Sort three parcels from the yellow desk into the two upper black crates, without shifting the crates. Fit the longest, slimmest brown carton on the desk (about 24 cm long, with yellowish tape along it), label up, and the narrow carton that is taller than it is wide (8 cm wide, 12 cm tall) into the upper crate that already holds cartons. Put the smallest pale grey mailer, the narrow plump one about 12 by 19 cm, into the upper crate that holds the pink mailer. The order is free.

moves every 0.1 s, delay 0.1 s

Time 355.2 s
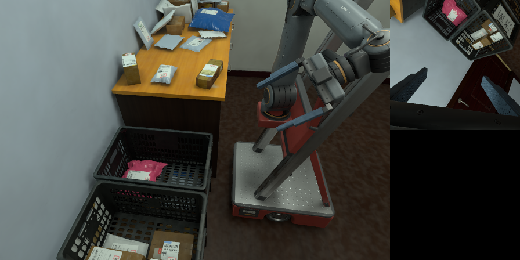C544 R547606378418557501528543414128e597565481

hold
R497501505499501500500
R492504514499502500500
R484507526495507499500
R479509536489514499500
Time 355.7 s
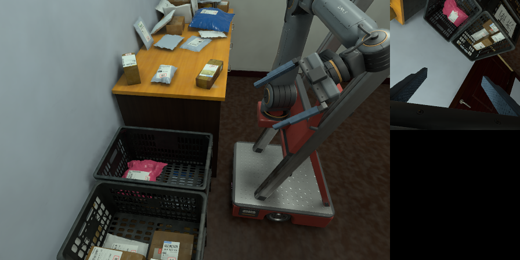C544 R544607382418557502526541413128e597565484

R477510541484521498500
R479511540482525498500
R480511538481526499500
R480510537482527500500
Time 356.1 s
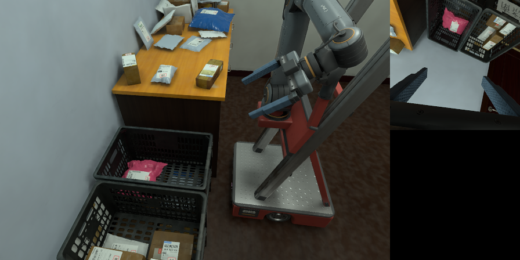C544 R534612400422561515493515401128e599566494

R480510537482527500500
R480510536482527501500
R481510537482527502500
R481511536483527503500
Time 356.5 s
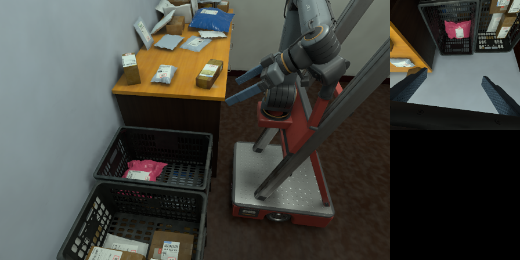C544 R525617415430567527455488412128e602566498

R481510536484527503500
R481510536484527504500
R481510536484528505500
R481510536484528505500
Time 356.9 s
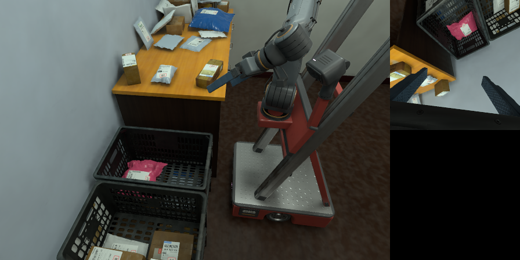C544 R517621431440571536426466442128e607567499

R481510535485528505500
R481510535486528506500
R481511535487528507500
R481510535487528507500
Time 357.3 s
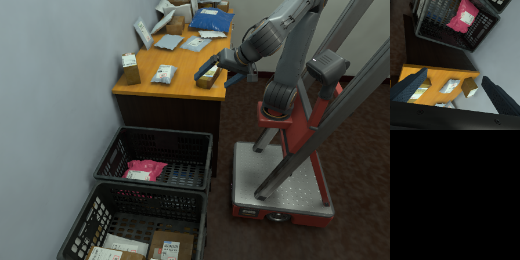C544 R510625444449575543414453480128e610567497

R481510535487528508500
R481510535488529508500
R481510535488529508500
R480510534489529509500
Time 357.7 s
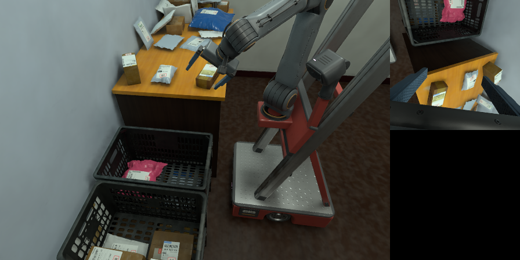C544 R500630460462579547423444531128e611566490

R481510535489529509500
R481511534490528509500
R481510534491529509500
R481511534491529509500
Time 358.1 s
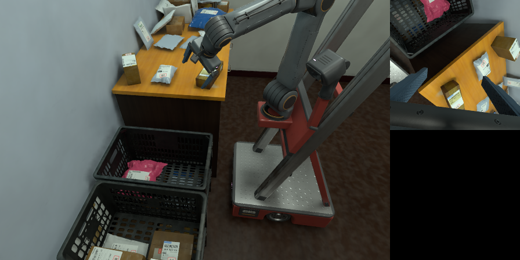C544 R493634473471582549448444564128e609566485

R481510534491529510500
R481510534492529510500
R480511534493530510500
R481511534493530510500
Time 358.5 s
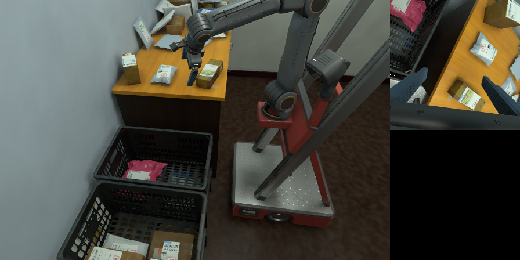C544 R485639488481586548489450586128e601565480

R481511534494530510500
R481511533494529510500
R481511533494529510500
R481510534495530510500
